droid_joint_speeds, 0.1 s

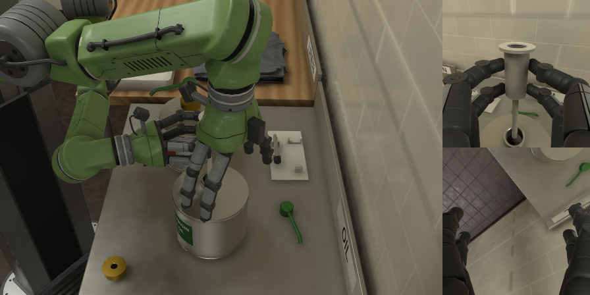R joints -22 54 45 12 123 144 55, 635 22 416, 0 0 -100, 0 100 0, 126, tips 18 -74 147, 18 74 147, -18 74 147, -18 -74 147. L joints -45 -9 22 86 -47 -127 -144, 468 160 317, 55 84 0, 84 -55 -1, 23, tips 18 19 146, 18 -20 145, -18 -20 145, -18 20 146. Torso joints 825. Base. Camera 939 -363 938, -47 56 -68, 77 64 0

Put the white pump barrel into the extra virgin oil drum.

[0.00, 0.00, 0.00, 0.00, 0.00, 0.00, 0.00, 0.00, 0.000, 0.000, 0.000, 0.000, 0.000, 0.000, 0.000, 0.000, 0.000, 0.000, 0.000, 0.000, 0.01, 0.13, -0.21, -0.34, 0.08, 0.01, 0.42, 0.94, 0.000, 0.000, 0.000, 0.000, 0.000, 0.000, 0.000, 0.000, 0.000, 0.000, 0.000, 0.000, 0.000, 0.000, 0.000, 0.00]
